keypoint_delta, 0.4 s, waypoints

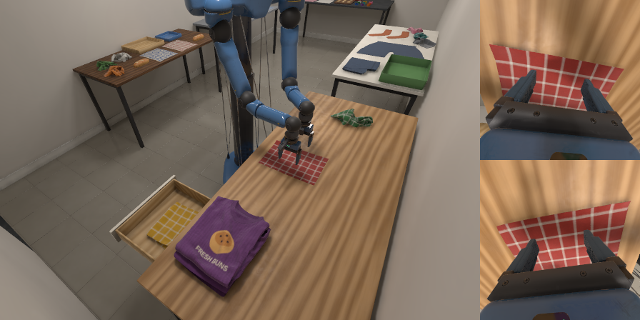R 230 910 969, 0 100 -1, -84 1 54, 89. L 324 912 1116, 0 100 0, 84 0 -54, 89. Base. Camera 1798, -3 68 73, 100 4 0

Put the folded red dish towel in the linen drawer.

R501569498503502500496500506 L502567497 B500500500
